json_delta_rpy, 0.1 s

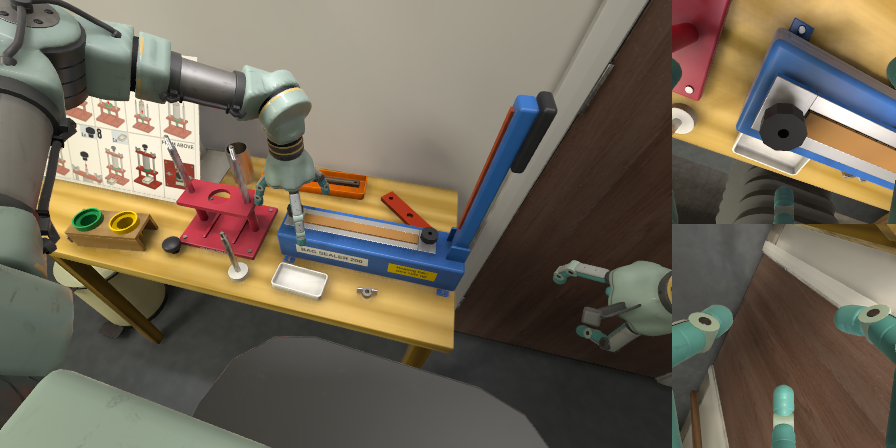R 453 -291 988, 40 13 -91, 91 2 41, 80, tips 0 -48 147, 42 24 147, -42 24 147. L 514 238 971, 0 0 -100, 86 -50 0, 142, tips 0 83 146, 71 -41 146, -71 -41 146. Base. Head 17 50. Camera 100 22 1475, 61 19 -77, 29 -96 0

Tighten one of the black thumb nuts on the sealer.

{"right": {"grip": 0.57}, "left": {"position": {"x": 0.0, "y": 0.1, "z": 4.4}, "rotation": {"roll": 0.0, "pitch": 0.0, "yaw": 0.2}}}
